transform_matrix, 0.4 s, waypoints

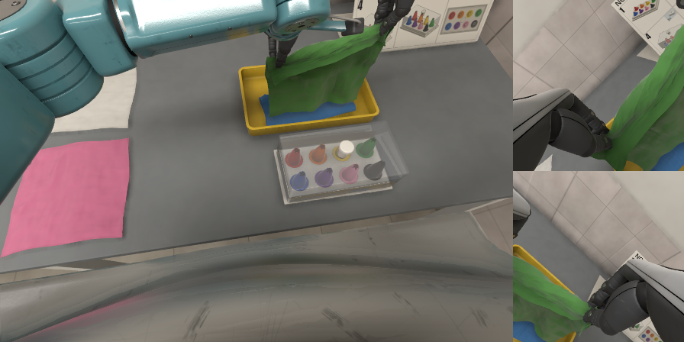R 508 -298 249, 5 0 -100, 100 -1 5, 0, tips 16 34 124, 22 46 124, 5 44 124. L 515 -113 189, 5 0 -100, -100 2 -5, 0, tips 16 -38 125, 21 -50 126, 5 -48 125. Base. Head -9 66. Camera 118 -9 545, 40 -6 -91, -15 -99 0
right matrix: 0.009 0.999 0.050 0.508 1.000 -0.009 -0.002 -0.298 -0.001 0.050 -0.999 0.249; gripper: 0.000; thumb: 0.016 0.034 0.124; index: 0.022 0.046 0.124; middle: 0.005 0.044 0.124
left matrix: -0.016 -0.998 0.054 0.515 -1.000 0.016 0.001 -0.113 -0.002 -0.054 -0.999 0.189; gripper: 0.000; thumb: 0.016 -0.038 0.125; index: 0.021 -0.050 0.126; middle: 0.005 -0.048 0.125
base: 0.000 0.000 0.000
head: -0.150 1.149

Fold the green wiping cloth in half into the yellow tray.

right matrix: 0.009 0.999 0.047 0.497 1.000 -0.009 -0.002 -0.263 -0.002 0.047 -0.999 0.276; thumb: 0.019 0.064 0.110; index: 0.018 0.026 0.114; middle: 0.005 0.037 0.119
left matrix: -0.012 -0.998 0.054 0.499 -1.000 0.012 0.000 -0.085 -0.001 -0.054 -0.999 0.225; thumb: 0.019 -0.073 0.108; index: 0.018 -0.027 0.114; middle: 0.005 -0.037 0.119
head: -0.151 1.149
